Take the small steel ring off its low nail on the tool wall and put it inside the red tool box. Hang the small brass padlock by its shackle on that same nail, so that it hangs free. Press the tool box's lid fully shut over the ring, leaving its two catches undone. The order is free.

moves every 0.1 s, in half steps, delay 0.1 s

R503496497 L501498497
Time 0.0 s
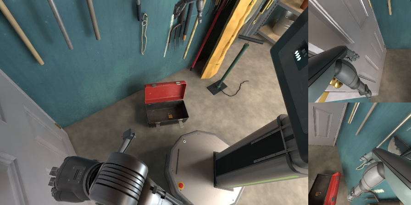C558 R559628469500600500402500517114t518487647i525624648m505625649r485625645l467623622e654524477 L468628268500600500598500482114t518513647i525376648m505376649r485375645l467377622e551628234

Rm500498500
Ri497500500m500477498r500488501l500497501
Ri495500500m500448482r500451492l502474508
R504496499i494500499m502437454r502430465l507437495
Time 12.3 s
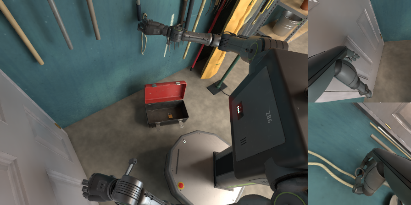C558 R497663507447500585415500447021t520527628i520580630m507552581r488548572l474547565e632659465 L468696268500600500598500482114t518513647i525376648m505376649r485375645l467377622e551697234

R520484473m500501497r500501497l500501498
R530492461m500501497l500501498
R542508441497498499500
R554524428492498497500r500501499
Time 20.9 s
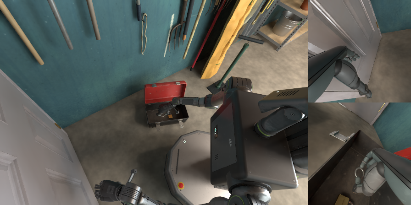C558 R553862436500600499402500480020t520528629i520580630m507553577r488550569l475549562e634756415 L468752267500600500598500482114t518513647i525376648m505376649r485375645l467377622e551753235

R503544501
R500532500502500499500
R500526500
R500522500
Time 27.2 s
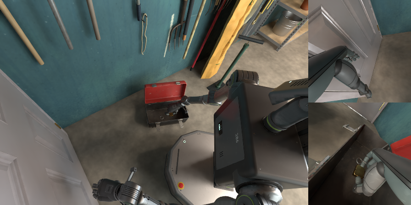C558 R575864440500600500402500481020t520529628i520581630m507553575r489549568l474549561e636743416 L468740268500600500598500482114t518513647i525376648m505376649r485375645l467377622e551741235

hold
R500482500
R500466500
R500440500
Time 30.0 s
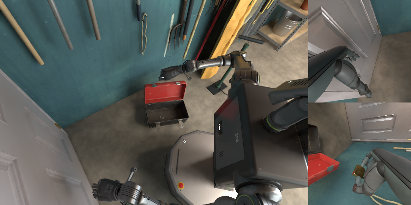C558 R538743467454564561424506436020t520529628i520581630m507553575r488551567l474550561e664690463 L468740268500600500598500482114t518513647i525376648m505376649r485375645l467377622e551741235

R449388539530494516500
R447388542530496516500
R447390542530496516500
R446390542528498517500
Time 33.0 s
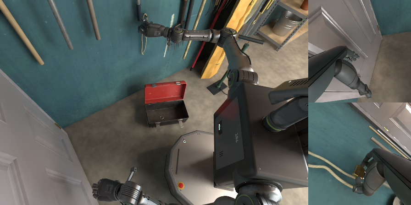C558 R497667507442500582418500442020t520529628i520581630m507553575r488551567l474550561e635662480 L468740268500600500598500482114t518513647i525376648m505376649r485375645l467377622e551741235

hold
hold
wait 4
R505494496
hold
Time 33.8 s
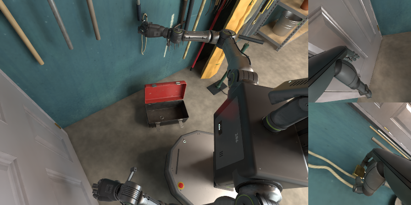C558 R497669508442500582418500442020t520529628i520581630m507553575r488551567l474550561e634664480 L468740268500600500598500482114t518513647i525376648m505376649r485375645l467377622e551741235

hold
hold
hold
R504498499t500506498i501493498
Rt500499500i500499500
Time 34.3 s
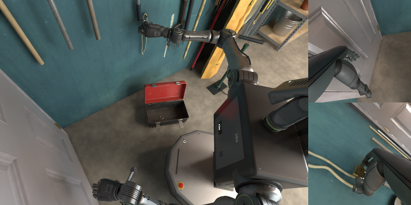C558 R497669507442500582418500442020t520529628i520581630m507553575r488551567l474550561e634663480 L468740268500600500598500482114t518513647i525376648m505376649r485375645l467377622e551741235

Ri500501500
R504496494t500499500
R511494485t499499500i500501500
R522494472t499498500i500501500
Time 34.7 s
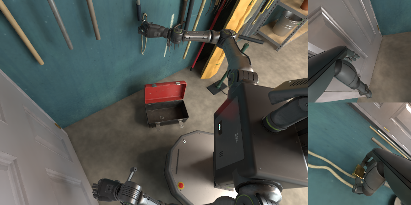C558 R498669507442500582418500442023t520527629i520583630m507553575r488551567l474550561e635663480 L468740268500600500598500482114t518513647i525376648m505376649r485375645l467377622e551741235

R532498455t499494500i499506499m500500501r500499501l500499501
R542508443499500498500t496492506i498509504m500499506r500499502l501498503
R546534437493500492500t498491511i499508508m500498509r500498507l500499503
R546564437485502484500t499494510i499506510m500499509r500500505l501498506
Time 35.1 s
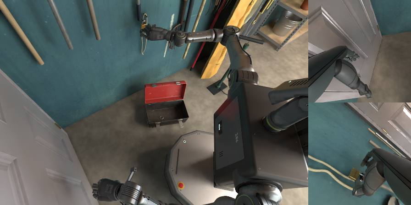C558 R503670500442501582418500442033t518520632i518591633m507552579r488550569l474548563e638658480 L468740268500600500598500482114t518513647i525376648m505376649r485375645l467377622e551741235

R542594443477502479500t500498504i500503506m500500507r500499503l500499504
R537610451470504477500t500500501r500500502l500500504
R531620462462506478500r500500502l501500502
R523622470458508480500t501499500m500500501r500500502l501500502
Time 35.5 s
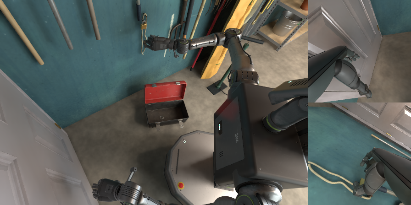C558 R510687490445519581417502444039t517516639i518595641m507552588r488549574l474547568e643661479 L468740268500600500598500482114t518513647i525376648m505376649r485375645l467377622e551741235

R519624478456510481500r500500502l501500502
R515626483457512482500r500500502l500500502
R513628489456512481500r500500502
R510628492458512480500r500499502
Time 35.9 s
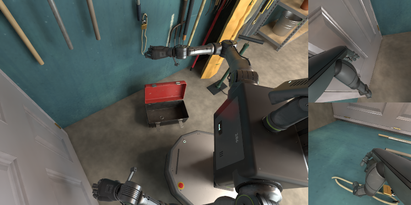C558 R513711487454545576414497449040t518516639i518595641m507552588r488549577l474547571e644678475 L468740268500600500598500482114t518513647i525376648m505376649r485375645l467377622e551741235

R509626495457510478500l501499500
R507626497457510478500
R504626500457510478500
R503624503457512478500
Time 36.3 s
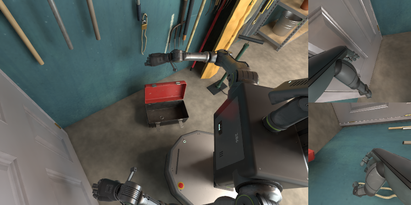C558 R515734486466568565410496456040t518516639i518595641m507552588r488548578l475546571e641694468 L468740268500600500598500482114t518513647i525376648m505376649r485375645l467377622e551741235

R502624506457512478500
R501622508458512480500
R500620511459512482500
R499616515457514482500
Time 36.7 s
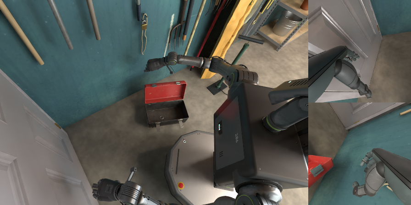C558 R516758486479586547407498463040t518516639i518595641m507552588r488548578l475546571e634706462 L468740268500600500598500482114t518513647i525376648m505376649r485375645l467377622e551741235

R498610518457516484500
R497604520458518486500
R496594519463518487500
R496582517466518490500
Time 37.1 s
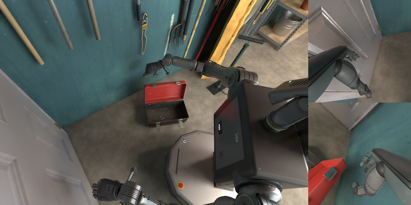C558 R516778489492597524404499473040t518516639i518595641m507552588r488548578l475546571e624713458 L468740268500600500598500482114t518513647i525376648m505376649r485375645l467377622e551741235

R499562513476514492500
R500542511483510494500
R500520506
hold
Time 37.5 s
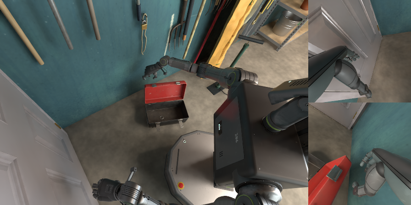C558 R516789490498599510402500480040t518516639i518595641m507552588r488548578l475546571e614716455 L468740268500600500598500482114t518513647i525376648m505376649r485375645l467377622e551741235

hold
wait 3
R500498500
R498498501
hold
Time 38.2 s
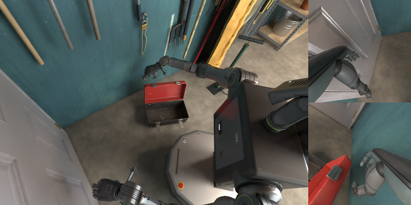C558 R516790491499600509402500481040t518516639i518595641m507552588r488548578l475546571e613716455 L468740268500600500598500482114t518513647i525376648m505376649r485375645l467377622e551741235

hold
hold
R501512497
R501528497498500501500
R502552495
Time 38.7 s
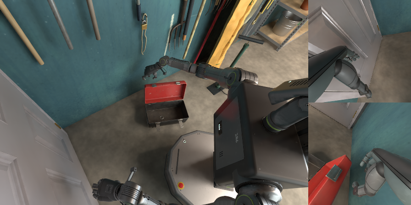C558 R515790491499600509402500481040t518516639i518595641m507552588r488548578l475546571e612716455 L468740268500600500598500482114t518513647i525376648m505376649r485375645l467377622e551741235

R502562493
R505550474
R508526454
R515500434
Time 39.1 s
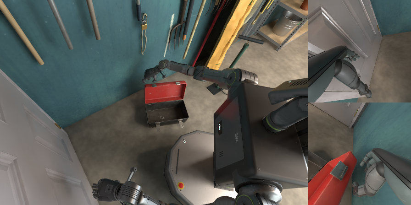C558 R516800489498600508402500481040t518516639i518595641m507552588r488548578l475546571e608720451 L468740268500600500598500482114t518513647i525376648m505376649r485375645l467377622e551741235

R517484421
R520482407t502500501
R521484398
R523490388
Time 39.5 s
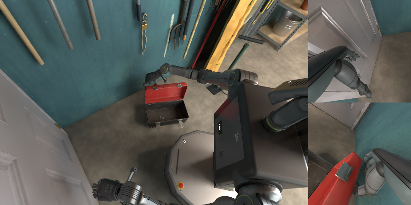C558 R518799477498600509402500481040t517515639i518595641m507552588r488548578l475546571e618724447 L468740268500600500598500482114t518513647i525376648m505376649r485375645l467377622e551741235

R524494384t501501500
R525502381498500501500
R523510382
R524522384496500500500
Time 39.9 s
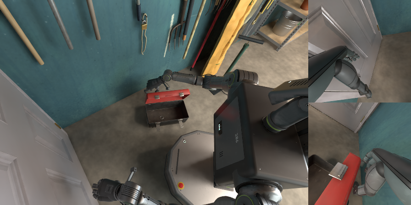C558 R522799457498600509402500481040t518516640i518595641m507552588r488548578l475546571e628731439 L468740268500600500598500482114t518513647i525376648m505376649r485375645l467377622e551741235

R521532387493500498500
R521544393493500498500
R519552398493500498500
R520558407493500498500
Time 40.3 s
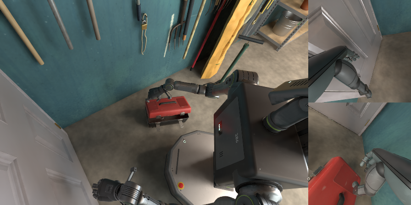C558 R526804438498600506402500481039t518516640i518595641m507552588r488548578l475546571e633739426 L468740268500600500598500482114t518513647i525376648m505376649r485375645l467377622e551741235

R516562414493500498500
R513564428493500498500
R511566440
R511562455496500500500
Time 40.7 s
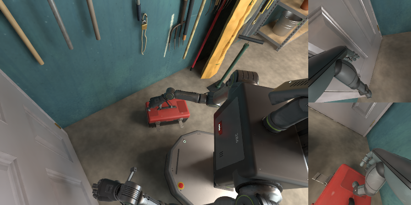C558 R529815422500600502402500481039t518516640i518595641m507552588r488548578l475546571e634745411 L468740268500600500598500482114t518513647i525376648m505376649r485375645l467377622e551741235

R508556465
R506544476
R503534486
R503528492
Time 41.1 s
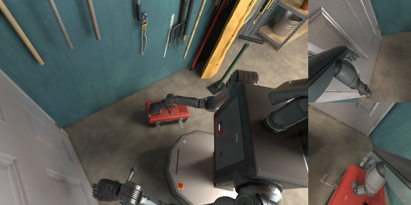C558 R530825415500600500402500481039t518516640i518595641m507552588r488548578l475546571e633747404 L468740268500600500598500482114t518513647i525376648m505376649r485375645l467377622e551741235

R500522494
R500514496
hold
hold
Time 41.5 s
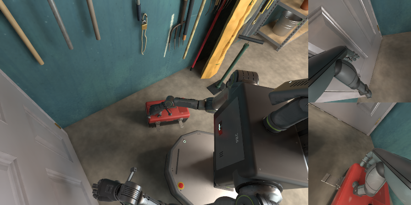C558 R530829414500600500402500481039t518516640i518595641m507552588r488548578l475546571e632748403 L468740268500600500598500482114t518513647i525376648m505376649r485375645l467377622e551741235

hold
R499490498t500496505i500504506
R499472498t500492509i500507510
R499452498t494494508
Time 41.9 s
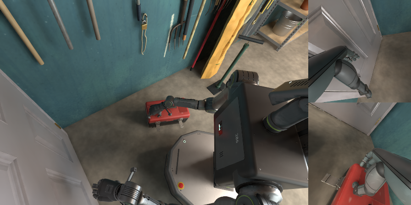C558 R530828414500600500402500481043t518514643i518597645m507552588r488548578l475546571e632748402 L468740268500600500598500482114t518513647i525376648m505376649r485375645l467377622e551741235

R500432500t500498503i500504503
R500414500t504500500i500500499
R501404502t505500500
R501406502t501500499
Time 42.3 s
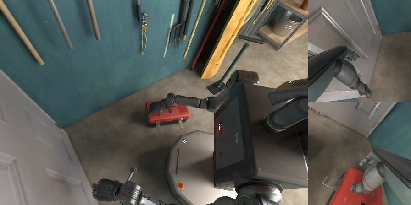C558 R530817414500600500402500481050t519509648i518602650m507552588r488548578l475546571e635747404 L468740268500600500598500482114t518513647i525376648m505376649r485375645l467377622e551741235

R501416502
R502438499t499500500
R500456500
R502476499
